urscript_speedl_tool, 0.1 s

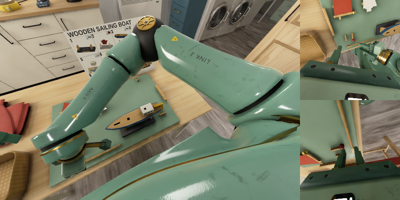R -252 415 14, -34 93 -15, 42 1 -91, 26. L -383 282 53, 31 95 1, 95 -31 3, 50. Base. Camera 488, 0 84 54, 100 0 0

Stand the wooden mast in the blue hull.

speedl(in_tool([0.017, 0.000, 0.045, 0.00, 0.00, 0.00]), a=5) # right
rq_move(195) # right
speedl(in_tool([0.000, 0.000, 0.000, 0.00, 0.00, 0.00]), a=5) # left
rq_move(140) # left
set_base([0.000, 0.000, 0.00])
